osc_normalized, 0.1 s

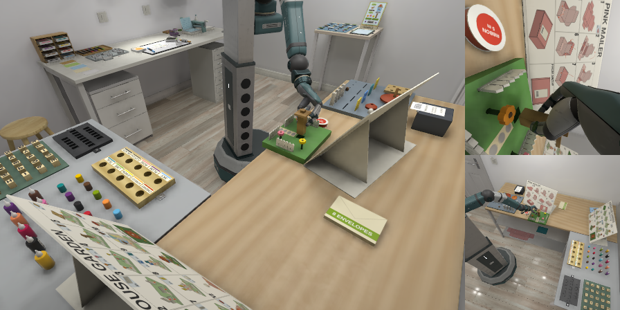R -127 -744 883, -60 -37 -71, 49 -87 5, 10, tips 16 29 124, 15 64 125, 6 45 63. Base. Camera -647 -1397 1357, 27 74 -62, 94 -35 -2

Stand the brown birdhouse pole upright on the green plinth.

[0.001, 0.002, -0.004, 0.000, 0.000, 0.000, 1.00, 0.000, 0.000, 0.000, 0.000, 0.000, 0.000, 0.000, 0.000, 0.000, 0.000, 0.000, 0.000]
